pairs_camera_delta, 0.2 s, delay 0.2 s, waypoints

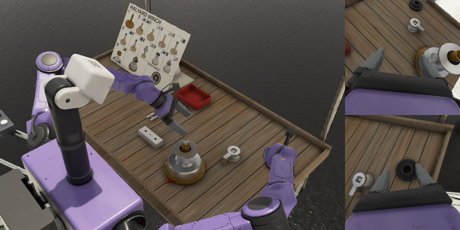R 376 145 1343, 20 6 98, 96 20 -21, 68. L 46 29 1419, 71 60 36, -17 65 -74, 94. Base. Camera 1070, 1 -75 -66

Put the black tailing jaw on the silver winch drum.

R: position x=+15 y=+2 z=+17 rotation rx=+0.3 ry=+1.4 rz=+0.8 | L: position x=+1 y=+0 z=+3 rotation rx=+0.1 ry=+0.0 rz=-0.2 | base forward=+0 left=+0 turn_left=+0.0
